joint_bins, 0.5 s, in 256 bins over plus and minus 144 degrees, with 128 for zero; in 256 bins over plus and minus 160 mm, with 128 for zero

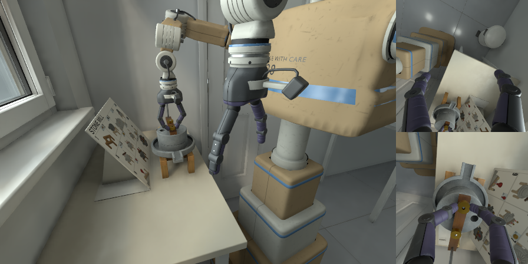R joints 109 30 -114 105 -72 12 164, 382 -239 201, -1 -1 -100, 100 -1 -1, 18, tips 0 -15 145, 0 20 146. L joints 124 17 -112 105 -70 28 14, 369 159 297, 0 0 -100, 95 30 0, 126, tips 0 73 146, 0 -72 147. Torso joints 577. Base. Camera 560 390 469, -37 -83 -42, -91 42 -3

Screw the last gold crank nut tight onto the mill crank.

129 128 127 128 129 128 115 80 128 106 133 128 153 135 128 128 128 128 128 128 128 255 128 128 128 128 128 128 128 128 128 128
